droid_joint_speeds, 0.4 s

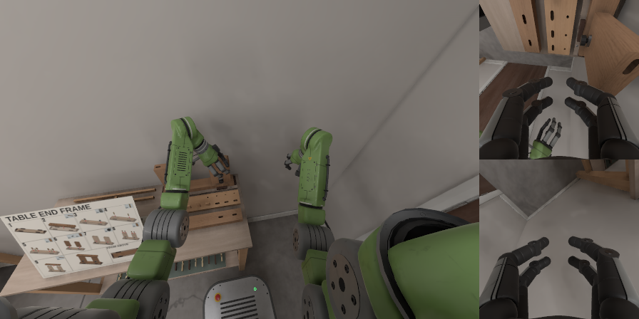R joints 20 -13 65 72 131 132 56, 530 -357 1068, 32 -12 -94, 55 83 8, 29, tips 18 -23 147, 18 22 146, -18 23 146, -18 -23 147. L joints -12 16 51 52 148 152 -35, 549 -19 1095, -9 -47 -88, 99 1 -10, 21, tips 18 18 147, 18 -18 147, -18 -18 147, -18 18 146. Torso joints 814. Base. Camera 111 -13 1658, 65 -11 -75, -17 -98 0

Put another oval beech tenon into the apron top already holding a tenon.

[-0.01, 0.00, 0.00, 0.00, -0.01, 0.00, 0.00, 0.76, 0.000, 0.000, 0.000, 0.000, 0.000, 0.000, 0.000, 0.000, 0.000, 0.000, 0.000, 0.000, 0.03, -0.64, 0.08, 0.39, -0.31, -0.21, 0.05, 0.83, 0.000, 0.000, 0.000, 0.000, 0.000, 0.000, 0.000, 0.000, 0.000, 0.000, 0.000, 0.000, 0.000, 0.000, 0.000, 0.000]
